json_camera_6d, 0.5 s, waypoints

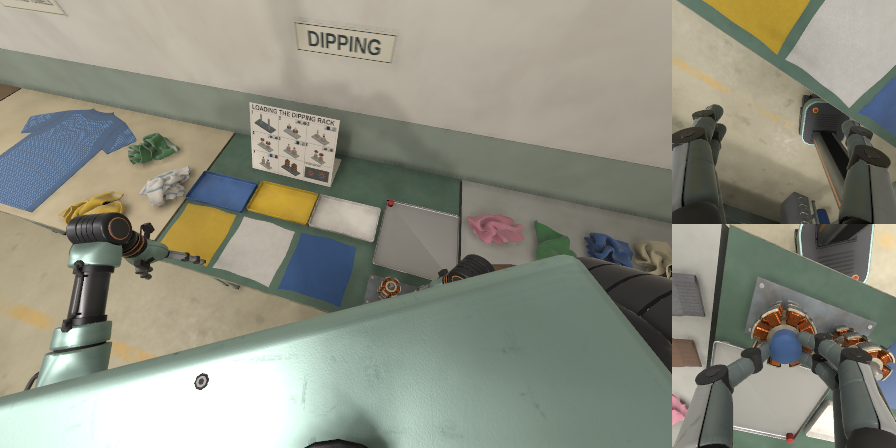R 304 227 710, 0 48 88, -99 10 -6, 24, tips 0 -21 145, 12 21 146, -12 20 146. L -478 126 662, 0 49 87, 97 -20 11, 126, tips 0 75 145, 12 -74 147, -12 -74 147. Base. Camera 874, 0 -48 -88
{"right": {"position": [0.304, 0.227, 0.710], "rotation": [0.115, 0.870, -0.479, -0.993, 0.100, -0.057], "gripper": 0.024, "thumb": [0.000, -0.021, 0.145], "index": [0.012, 0.021, 0.146], "middle": [-0.012, 0.020, 0.146]}, "left": {"position": [-0.478, 0.126, 0.662], "rotation": [-0.232, -0.851, 0.472, 0.973, -0.203, 0.113], "gripper": 0.126, "thumb": [0.000, 0.075, 0.145], "index": [0.012, -0.074, 0.147], "middle": [-0.012, -0.074, 0.147]}, "base": [0.000, 0.000, 0.000]}

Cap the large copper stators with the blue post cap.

{"right": {"position": [0.304, 0.231, 0.716], "rotation": [0.115, 0.870, -0.479, -0.993, 0.100, -0.057], "gripper": 0.010, "thumb": [0.000, -0.002, 0.137], "index": [0.012, 0.006, 0.141], "middle": [-0.012, 0.004, 0.141]}, "left": {"position": [-0.478, 0.127, 0.662], "rotation": [-0.232, -0.851, 0.472, 0.973, -0.203, 0.113], "gripper": 0.126, "thumb": [0.000, 0.075, 0.145], "index": [0.012, -0.074, 0.147], "middle": [-0.012, -0.074, 0.147]}, "base": [0.000, 0.000, 0.000]}
